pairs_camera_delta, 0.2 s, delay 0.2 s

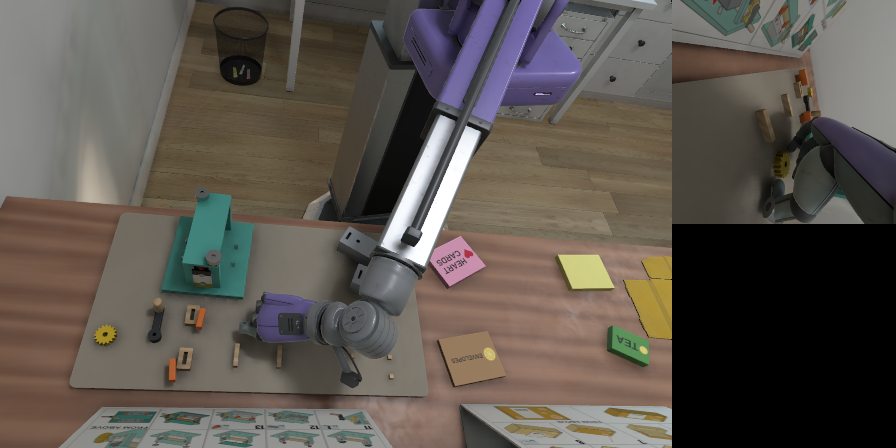R -109 165 799, -23 -1 97, -97 5 -23, 22, tips 17 19 106, 16 77 105, 6 36 87, -9 32 79, -18 32 70. Base. Camera 766, 18 -57 -81

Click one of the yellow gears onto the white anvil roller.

position x=+0 y=+0 z=+0 grip=-8 thumb thumb_x=+1 thumb_y=+6 thumb_z=-1 index index_x=+1 index_y=-7 index_z=+0 middle middle_x=+0 middle_y=+0 middle_z=+0 ring ring_x=+0 ring_y=+0 ring_z=-1 little little_x=+0 little_y=+0 little_z=+1 | base forward=+0 left=+0 turn_left=+0.0
